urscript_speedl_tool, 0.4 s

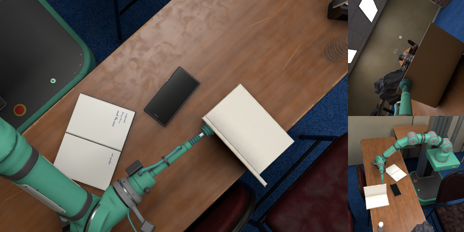R 86 780 49, 79 7 61, 32 80 -50, 40. Camera 898, 1 100 10, 100 -1 0

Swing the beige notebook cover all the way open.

speedl(in_tool([-0.043, 0.069, -0.100, -0.45, -0.34, -0.04]), a=5)
rq_move(0)
